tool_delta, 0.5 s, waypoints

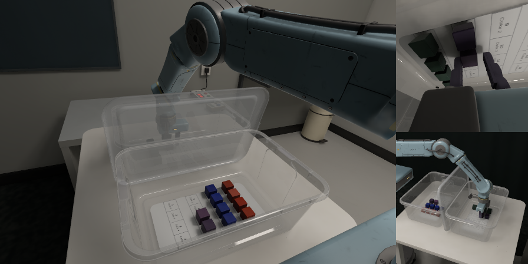R -91 410 629, -2 100 2, 92 1 38, 36. Base. Camera 441, 3 49 87, 100 -6 0

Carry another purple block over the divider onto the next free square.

R500498480500500500500
